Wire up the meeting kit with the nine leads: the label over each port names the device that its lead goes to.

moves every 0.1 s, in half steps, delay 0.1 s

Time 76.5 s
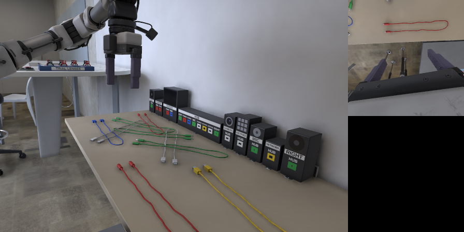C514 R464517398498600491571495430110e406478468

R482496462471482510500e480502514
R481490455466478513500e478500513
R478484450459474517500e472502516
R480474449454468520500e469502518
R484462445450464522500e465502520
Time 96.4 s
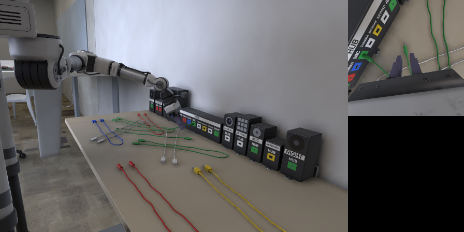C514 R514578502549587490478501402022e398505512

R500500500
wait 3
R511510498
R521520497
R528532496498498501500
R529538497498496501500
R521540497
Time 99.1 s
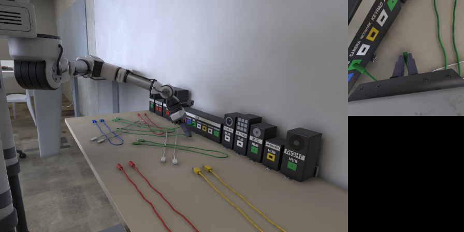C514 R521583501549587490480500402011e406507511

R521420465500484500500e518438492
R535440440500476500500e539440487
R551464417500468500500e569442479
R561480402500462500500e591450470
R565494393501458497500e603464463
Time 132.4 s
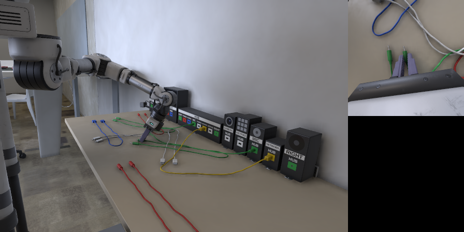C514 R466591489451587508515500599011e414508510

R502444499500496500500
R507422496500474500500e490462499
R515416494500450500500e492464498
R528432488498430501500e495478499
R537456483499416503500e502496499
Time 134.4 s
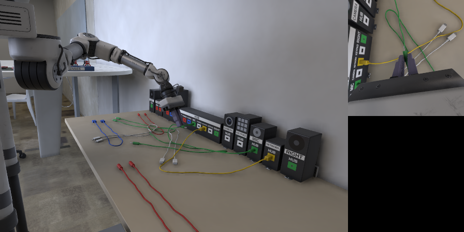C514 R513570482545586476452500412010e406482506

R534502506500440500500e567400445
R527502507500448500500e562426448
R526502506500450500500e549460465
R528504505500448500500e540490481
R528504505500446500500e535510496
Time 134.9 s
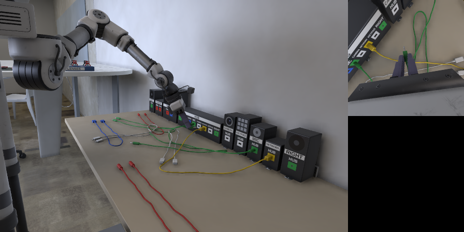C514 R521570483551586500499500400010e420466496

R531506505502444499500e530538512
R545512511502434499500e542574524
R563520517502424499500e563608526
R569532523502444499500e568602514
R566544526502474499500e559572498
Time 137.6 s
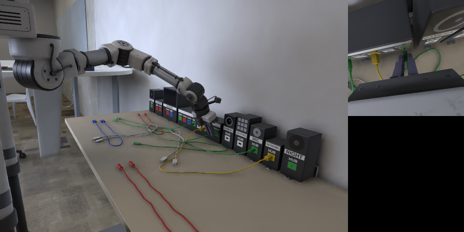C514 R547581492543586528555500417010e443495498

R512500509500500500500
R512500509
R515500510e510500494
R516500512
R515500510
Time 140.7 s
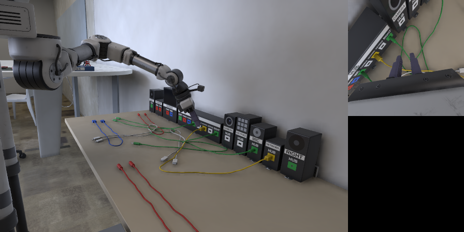C514 R528568484549586488476501403022e413495509

R448498482497590499500e460604519
R444498484499592498500e481570507
R443498485500594500500e501548502
R441500486500596500500e515536498
R441500486500596500500e528526496
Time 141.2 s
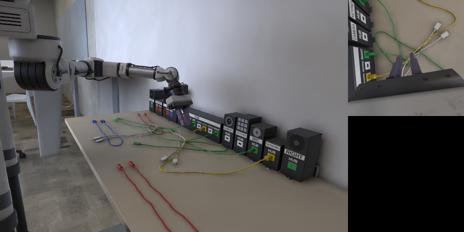C514 R513567480524586455412500453022e409514511

R439502487500594500500e529516495
R438502489500594500500e535506493
R439502494500594500500e535486493
R438502497500592500500e534476494
R439502498502592499500e529480495
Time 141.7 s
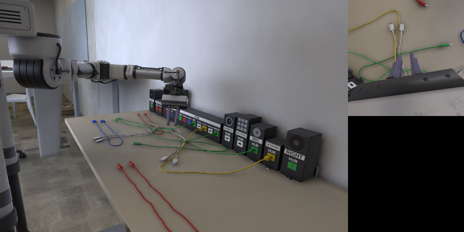C514 R496568477483586452406501535022e417514510

R440502500500594500500e528476493
R443502501500594500500e526452492
R444504503500592500500e520434491
R445504504500592500500e513432490
R446506506500592500500e503452494
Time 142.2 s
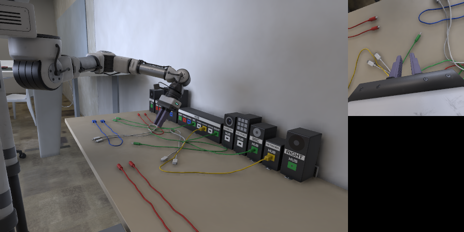C514 R481569477453586482464500593022e422501508

R445508504500592500500e495476499
R445520504500578500500e481490504
R448534502500556500500
R462540501498532501500
R479538500
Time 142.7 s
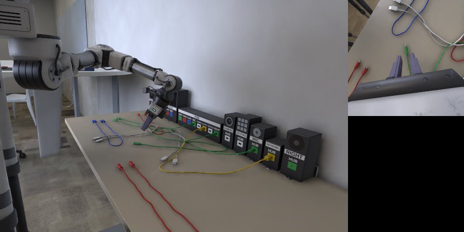C514 R468575478451586512524500597022e418499508

R493528500
hold
hold
hold
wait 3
R492510502
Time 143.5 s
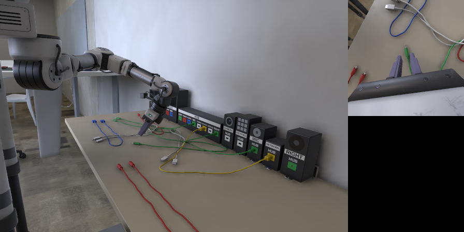C514 R467579478451586512524501597022e418502509

R487522505502500499500
R482536506e489512504
R483542503501498497500e490514503
R488540503
R492532502
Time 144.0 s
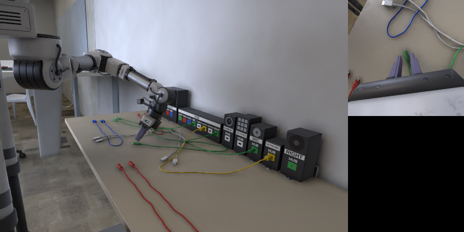C514 R463587479452587512524500597022e416505510

R497524502
R498516501
R500510500
hold
R500500500
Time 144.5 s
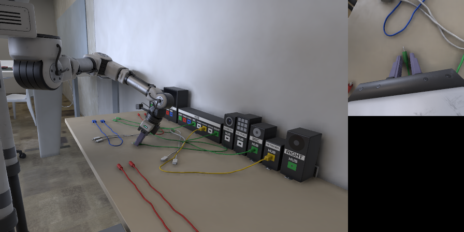C514 R462591479452587512524500597022e416508510

hold
R500498500500500500478
hold
R500500500
hold
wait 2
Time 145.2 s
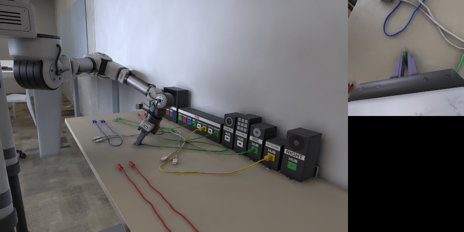C514 R463591479452587512524500597011e416508510

R500496500
R500474500
R502446499
R508426491e498454497
R519418477500496500500e516454491
R544430452501476502500e543472487
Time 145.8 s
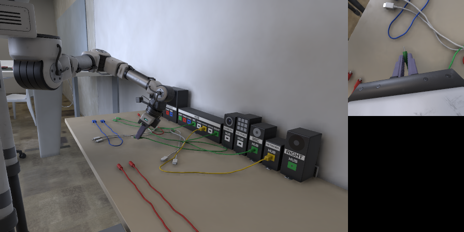C514 R464579478452587512523499597011e416499509

R565448428501452502500e562490483
R573466418501430502500e562506483
R571480419500416500500e541510488
R569488423500408500500e526510492
R569492423500406500500e514510496
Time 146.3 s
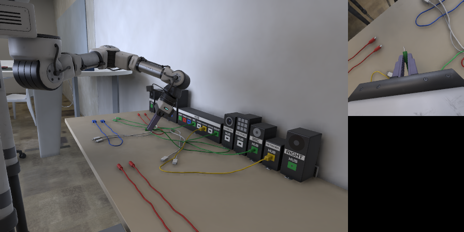C514 R480568459452587485469499595011e429500505

R570496425499406498500e506506499
R571498427499406498500e504506500
R573498430500406500500e500498500
R575500431500406500500e497488499
R576502433499406498500e504482495
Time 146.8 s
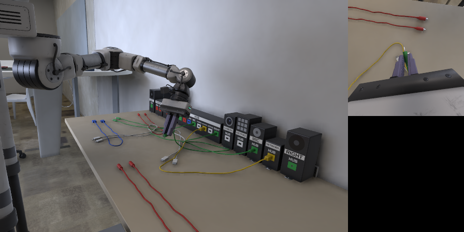C514 R499567440479587454408499539011e431499504

R576500435499406498500e507466492
R574502436501406497500e517444481
R573504439502406499500e533424465
R568502446501412497500e544400444
R562502452501420497500e555384420
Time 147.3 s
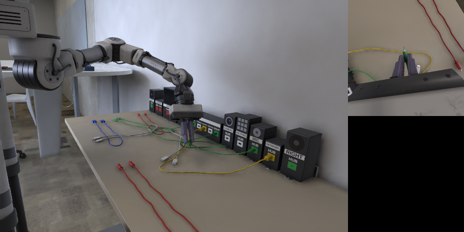C514 R519567423521586454410499457011e438483497

R555502459501430497500
R547500466502438499500e553410404
R540500470502446499500e543454431
R539500471500446500500e541490455
R544500468500438500500e549522469
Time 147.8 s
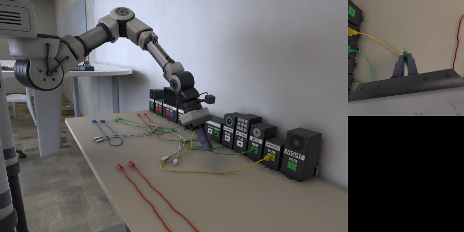C514 R532567413543586474448500415011e452466477

R551500461501430497500e562552476
R556500456501422497500e575582470
R561500453499414498500e588600452
R566500446500410500500e593588414
R571502436502412499500e590560372
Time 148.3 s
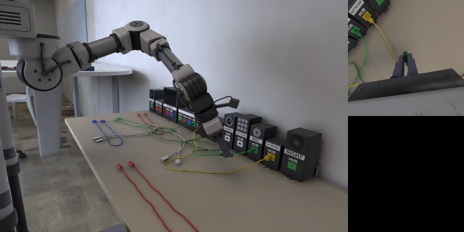C514 R547567402551586506513500401011e472485464

R573502427502428499500e574544356
R573502423502458499500e552540370
R563500433500482500500e532534400
R546500455
R525500476
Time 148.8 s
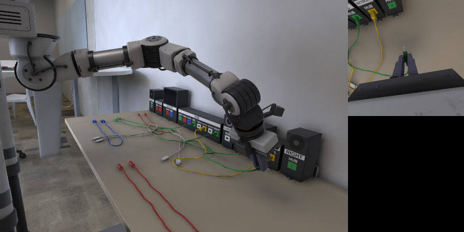C514 R565567385543586528554501416011e485495435

R510500490
hold
hold
hold
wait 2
B503502500
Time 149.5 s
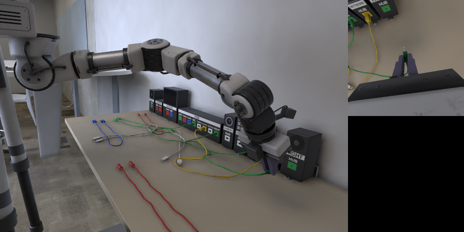C514 R567568383543586528554500416011e485496433

B513507500
B527515500
B539522500
B544524501
B542522501
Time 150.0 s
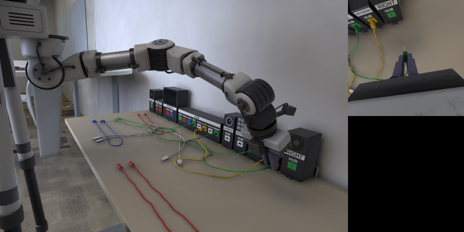C514 R573568395543586528554500416011e493496448

B532517500
B516509499
hold
hold
hold
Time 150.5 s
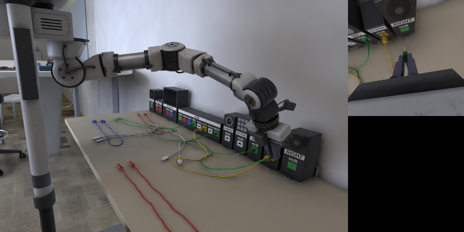C514 R579567406543586528554500416011e498496456

hold
hold
R500500500
hold
hold
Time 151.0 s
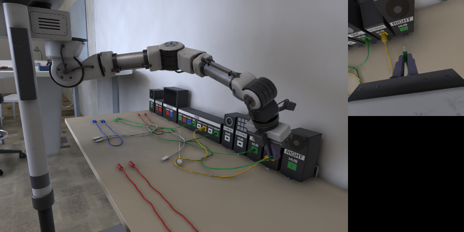C514 R579568406543586528554500416011e498496456

hold
hold
R504502502
R511510507
R522530515
R534548522
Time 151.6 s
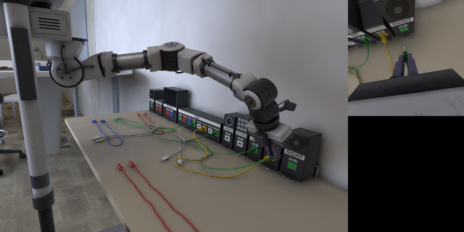C514 R581569407543586528554500416011e498498456

R541554527
R544546528
R535534521499500498500e503526489
R521522513e502514492
R510510506e500504496
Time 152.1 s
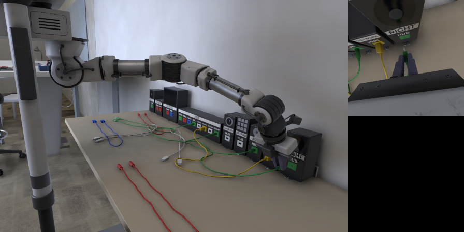C514 R591581413543586528554500416011e499507453

R504502502
R501498502
hold
hold
hold
hold
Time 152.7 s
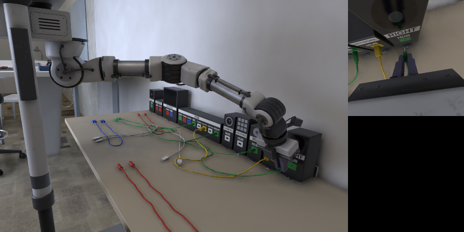C514 R591581414543586528554500416011e499507453

R502500499
R507498496
R510498494
R510498494
R511500498
R509500504
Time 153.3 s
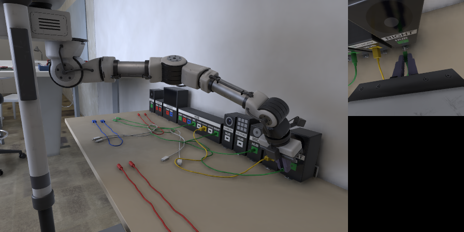C514 R594581413543586528554500416011e500508450

R511500507
R511498507
R510498506
R508500507
R510500506
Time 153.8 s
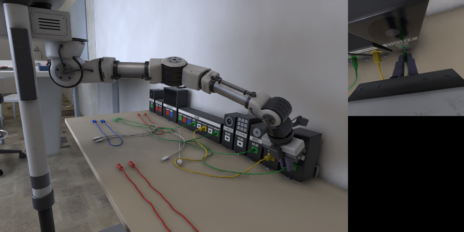C514 R596581415543586528554500416011e500510449

R510500506
R512500505
R513500506
R513500506
R516500507
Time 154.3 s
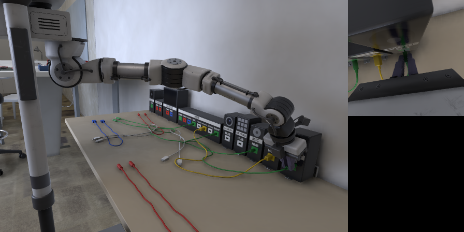C514 R598581416542586528555500416011e500511448

R518500511
R518500511
R519500510
R523500512
R503502501500500500500
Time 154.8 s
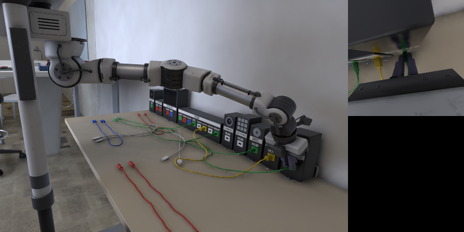C514 R599581417540587528555501416011e500512446

R502502499500500496500
hold
hold
hold
hold
R503500501501502497500
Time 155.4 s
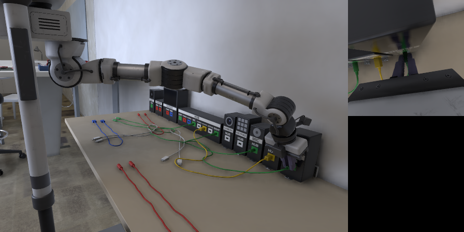C514 R599581417542587528555500416011e500512447

hold
hold
R500500500500500500500
hold
hold
hold
R500500500500500500516
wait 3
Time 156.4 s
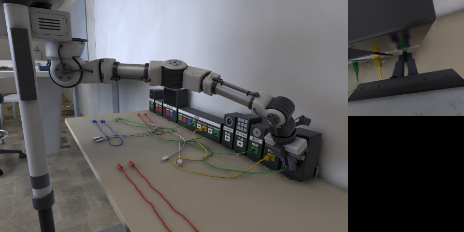C514 R599581417542586528554500416011e500512448

hold
hold
hold
R493480495499500498500
R480456489
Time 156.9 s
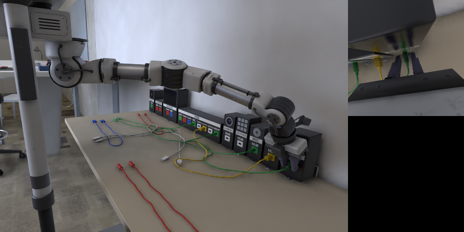C514 R598580416543586528554500416027e500511449

R457444497502502499500
R432450510500506500500
R416464523500526500500e471436614
R411478531501552502500e456440632
R414492531499568503500e447456632
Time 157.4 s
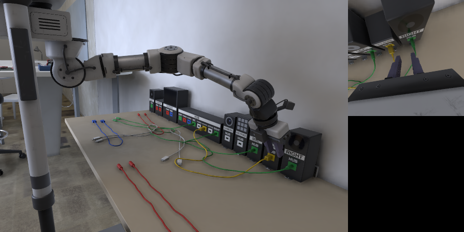C514 R581569419548585519537500407027e494496472

R423496526499572503500e441472622
R430498522498574501500e439486610
R431498521498576501500e434490601
R428500523499576503500e431496593
R427500522499576503500e433504583
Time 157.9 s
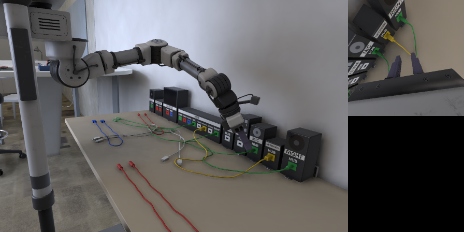C514 R562568425549586486472500404027e478491500

R427500522498576501500e435514575
R426500524498576501500e436526569
R424500525498576501500e439542563
R424502525498576501500e443554556
R424502528498576501500e450558545
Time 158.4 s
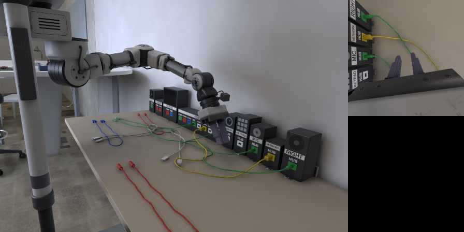C514 R542568431529586458418500443027e462499517

R424502528498576501500e457558537
R422502529498576501500e466550525
R423504531500576500500e475540517
R422504533500576500500e479532512
R423502535498576501500e487522510
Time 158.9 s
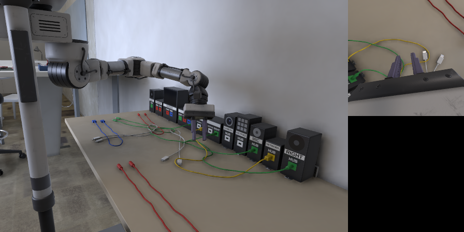C514 R522568439496586450400501508027e453510524

R416510539499574503500e486518508
R413512541501572502500e483512510
R417522536501554502500
R429534529501532502500
R454542517
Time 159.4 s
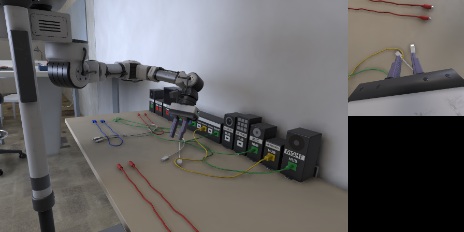C514 R500573449471586458418500557027e446515527

R480538505500504500500e487512505
R495526499e498504501
Re500502500
hold
hold
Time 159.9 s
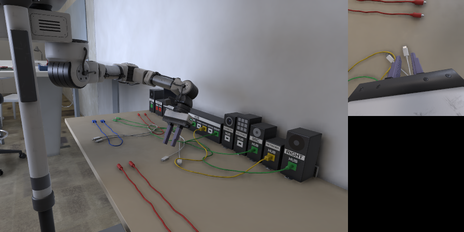C514 R498579449470586459419500558027e444517528

hold
hold
hold
R496510493
R493522488
R492534482
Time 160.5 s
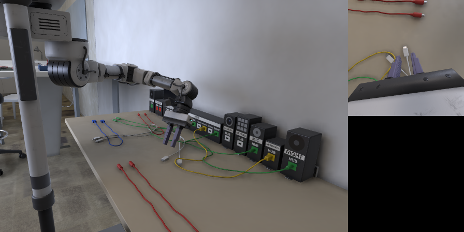C514 R497581448470586459419500558027e445519528

R493540483502498499500
R493540488
R496532493e502508499
R498524497
R499516498
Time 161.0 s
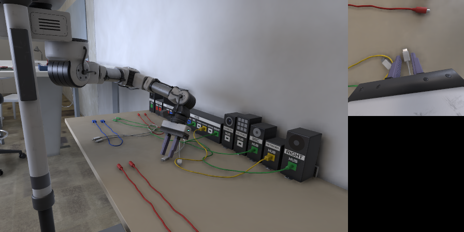C514 R496590445471587459418500558027e446523527

R500510500
hold
R500500500
hold
R500498500500500500474
hold
R500500500
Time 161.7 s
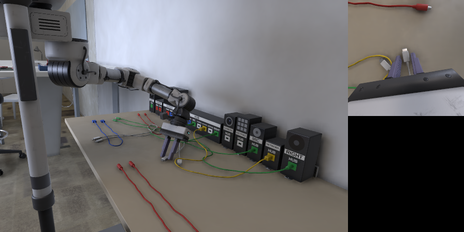C514 R496591445471587459418500558027e446523527

hold
hold
hold
R500496500
R500474500
